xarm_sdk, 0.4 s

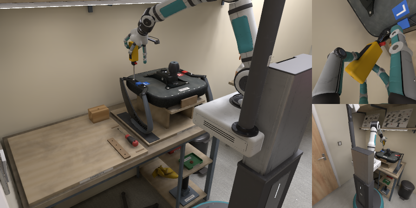R 715 158 446, 67 -2 -74, 0 100 -3, 40, tips 0 -30 145, 96 -31 142, 16 21 145, -17 21 146, -89 -29 145. Base. Camera -426 854 791, 71 -54 -46, -60 -80 2
arm.set_servo_cartesian([714.9, 158.4, 446.1, -178.0, 42.2, -178.8])
arm.set_gripper_position(214)
arm.move_thumb(0.0, -30.3, 144.7)
arm.move_index(96.3, -30.8, 142.3)
arm.move_middle(15.7, 21.2, 145.4)
arm.move_ring(-17.5, 20.8, 145.7)
arm.move_little(-89.4, -29.2, 145.4)
base.move(0.0, 0.0, 0.0)

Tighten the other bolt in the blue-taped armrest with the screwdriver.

arm.set_servo_cartesian([715.3, 158.3, 449.3, -177.9, 41.5, -178.8])
arm.set_gripper_position(133)
arm.move_thumb(1.0, 1.2, 125.1)
arm.move_index(96.1, -30.8, 142.4)
arm.move_middle(18.7, -3.4, 134.3)
arm.move_ring(-13.4, -0.9, 135.7)
arm.move_little(-89.6, -29.0, 144.8)
